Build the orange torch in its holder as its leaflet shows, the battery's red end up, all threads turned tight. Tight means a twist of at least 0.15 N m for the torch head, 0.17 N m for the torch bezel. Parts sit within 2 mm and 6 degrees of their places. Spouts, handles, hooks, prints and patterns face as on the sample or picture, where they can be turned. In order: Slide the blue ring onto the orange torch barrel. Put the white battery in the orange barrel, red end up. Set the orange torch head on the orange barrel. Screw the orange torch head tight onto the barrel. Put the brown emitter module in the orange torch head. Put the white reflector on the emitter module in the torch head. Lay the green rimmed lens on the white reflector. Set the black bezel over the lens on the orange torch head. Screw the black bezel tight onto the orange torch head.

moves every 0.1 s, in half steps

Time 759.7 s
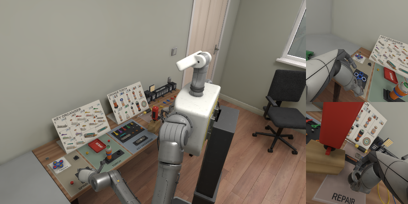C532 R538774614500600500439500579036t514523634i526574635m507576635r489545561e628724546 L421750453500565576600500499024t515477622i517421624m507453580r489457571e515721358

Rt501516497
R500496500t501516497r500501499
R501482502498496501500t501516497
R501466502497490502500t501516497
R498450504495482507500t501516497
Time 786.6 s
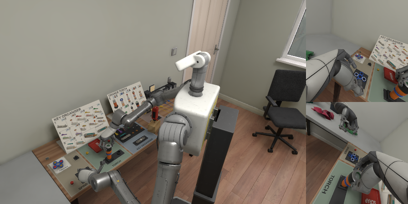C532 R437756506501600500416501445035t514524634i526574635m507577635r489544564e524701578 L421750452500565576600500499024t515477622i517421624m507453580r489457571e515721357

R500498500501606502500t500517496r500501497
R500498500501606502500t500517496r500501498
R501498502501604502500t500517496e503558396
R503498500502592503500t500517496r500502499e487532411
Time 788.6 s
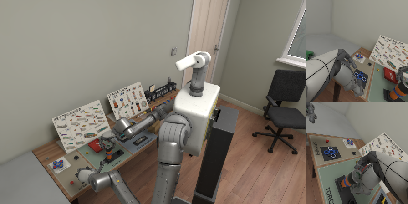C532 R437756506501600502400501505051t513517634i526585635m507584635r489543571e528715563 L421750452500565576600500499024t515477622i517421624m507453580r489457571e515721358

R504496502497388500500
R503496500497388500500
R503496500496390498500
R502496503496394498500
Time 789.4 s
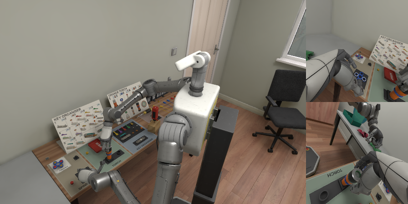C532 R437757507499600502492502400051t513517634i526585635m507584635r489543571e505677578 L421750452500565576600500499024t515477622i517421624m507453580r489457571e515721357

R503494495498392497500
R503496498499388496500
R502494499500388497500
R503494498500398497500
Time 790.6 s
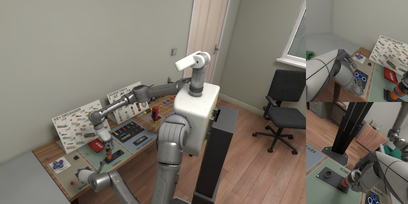C532 R437756506500600501565501424038t514523634i526577636m507578636r489543571e492675556 L421750452501565576600500499024t515477622i517421624m507453580r489457571e515721357

R504498502498616501500t500508498i499497499m500495498r500500499
R503498500498614501500t501515497i499493498m500492497r500500497
R503498500497606502500t501518496i499491498m500490497e558500584
R504498499497600502500t501517496r500500497e559516566
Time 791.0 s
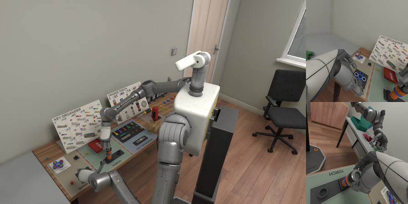C532 R437756507501600502489502401036t514524634i526576635m507577635r489543568e504677577 L421750452500565576600500499024t515477622i517421624m507453580r489457571e515720357

R506498498497596502500t501518496i499490498r500500497e569556543
R506498498498596504500t501517496r500500497
R504498499498600504500t501517496r500500497
R502498499500608503500t501517496i498491498r500501497
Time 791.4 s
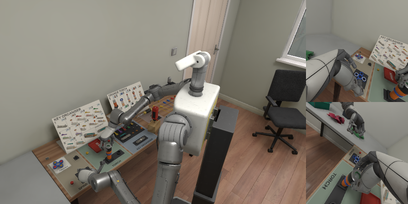C532 R437756506502600501427502431035t514524634i527576635m507577635r489543565e519692582 L421750452501565576600500499024t515477622i517421624m507453580r489457571e515720357

R502498499500614503500t501518496r500501497
R502498499501618504500t501518496
R500498500502618503500t501518496r500501498
R500498500504616502500t501518496e493560384
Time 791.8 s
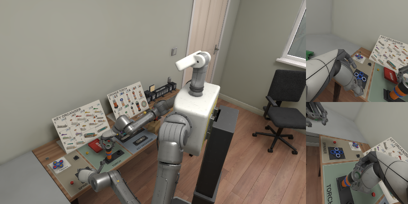C532 R437756506501600499400501508035t514524634i526576635m507576635r489545562e528715564 L421750452500565576600500499024t515477622i517421624m507453580r489457571e515720357

R501496502504606502500t501518496r500501499
R501496502504586502500t501517496r500501499e478522408
R503496500501558502500t500508499i499496500m500496499
R503496500501528502500t500499500i500501500m500500499r500499500
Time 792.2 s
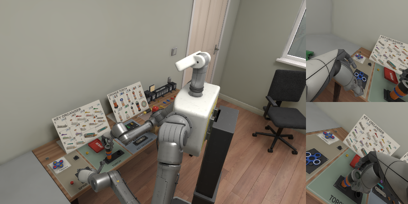C532 R437756506501600499424501565036t514524634i526576635m507577635r489546560e525721545 L421750452500565576600500499024t515477622i517421624m507453580r489457571e515721358

R504498502503510500500m500501500r500499501
hold
Rt500500499i500501500m500501500
Rt500499500i500502500m500502500
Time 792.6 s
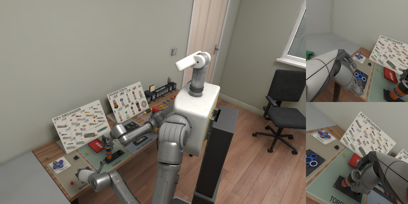C532 R437756506501600500427500568040t514522634i526578635m507578635r489545561e524721543 L421750452500565576600500499024t515477622i517421624m507453580r489457571e515721358

Rt499495500i500506500m500505500r500500501
Rt499494500i500506500m500506500r500499505
Rt499496500r500499506
R501498502498496501500t500499500i499502500r500499506
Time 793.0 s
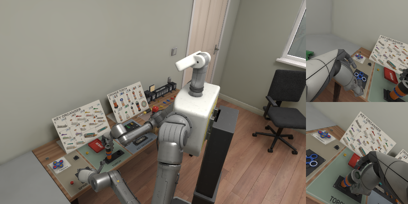C532 R437756506500600500426500568051t513517634i526584635m507584635r489544566e524721543 L421750452500565576600500499024t515477622i517421624m507453580r489457571e515721357

R503498500498476501500r500499505
R504498502498448501500e511486563
R502498503500418503500r500500502
R502498503500396500500e511454618
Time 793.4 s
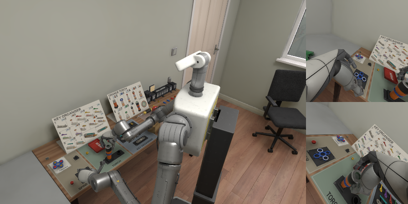C532 R437756506500600501404500529051t513517634i525585635m507585635r489543571e527718555 L421750452500565576600500499024t515477622i517421624m507453580r489457571e515721358

R504498502500384500500r500500501
R504496502497382500500
R506496501497382500500e466390600
R504496502497384500500
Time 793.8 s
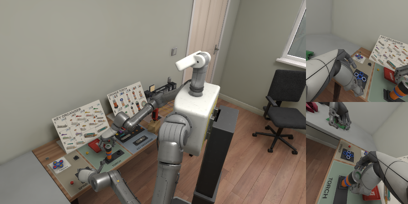C532 R437757506500600502416501446051t513517634i525585635m507585635r489543571e523701578 L421750452500565576600500499024t515477622i517421624m507453580r489457571e515721357

R502496503497394500500
R501494504496408498500e421372516
R499494506499414498500
R501494504499414498500
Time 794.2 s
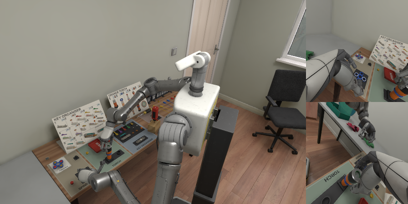C532 R437757507499600502468501405051t513517634i525585635m507585635r489543571e508676583 L421750452500565576600500499024t515477622i517421624m507453580r489457571e515721357

R503494500499414498500
R503494498499406498500
R503496498499394498500
R503496498500386497500
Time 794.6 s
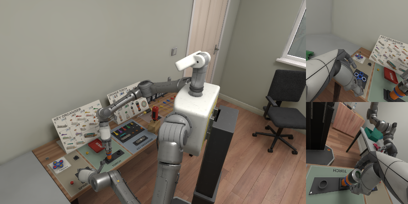C532 R437756507498600500529501404051t513517634i525585635m507585635r489543571e498675569 L421750452500565576600500499024t515477622i517421624m507453580r489457571e515721357

R503496498500382497500
R504496499500392497500e445488368
R504496499503412498500
R506496501504442499500t500503500i500497500m500496500
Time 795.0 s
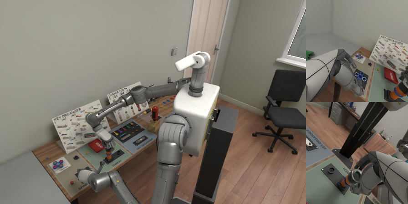C532 R437756506499600499589500455051t513517634i525585635m507585635r489543571e488673546 L421750452500565576600500499024t515477622i517421624m507453580r489457571e515721357

R506496501t501505500i500495500m500495500
Rm500495500
R504498502500502500500t501504500i500495500m500495500
Rt500503500i500495500m500495500
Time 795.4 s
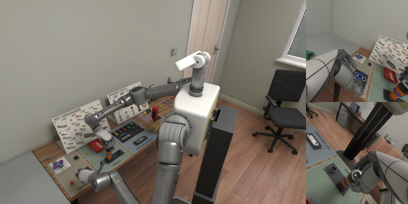C532 R437756507500600499591500460040t514522634i525578635m507578635r489543571e487673542 L421750452500565576600500499024t515477622i517421624m507453580r489457571e515721358

Rt500503500i500495500m500495500
Rt500499500i501500500m500499500
R504498502500508500500t500508498i500497499m500496498r500500499
R505498503502522499500t501519496i499493498m500492497r500500497
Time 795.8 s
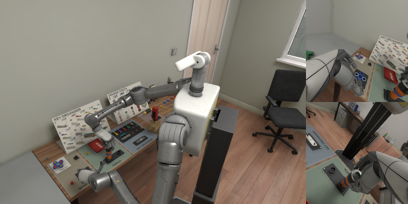C532 R437756506500600500590500456037t514523634i526576635m507577635r489543571e487673543 L421750452500565576600500499024t515477622i517421624m507453580r489457571e515721357

R505498503502538499500t502526493i498488497m499488495
R506496501500552500500t502524494m499488496r500500497e514502550
R506496501498558501500t502525494i499487497m499487496r500500497
R506496501498562501500t502524494r500500497
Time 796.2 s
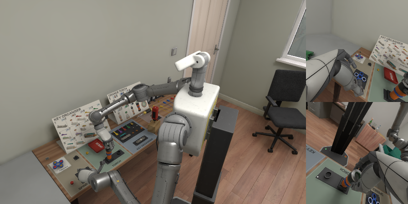C532 R437756506500600501567500426035t514524634i526576635m506576635r489543567e490674554 L421750452501565576600500499024t515477622i517421624m507453580r489457571e515721357

R504496502498562501500t502525493r500500497
R504498502498562501500t502525493m500488496r500501497e529500563
R503498500498562501500t502525493r500501497
R503496500498562501500t502525493r500501497
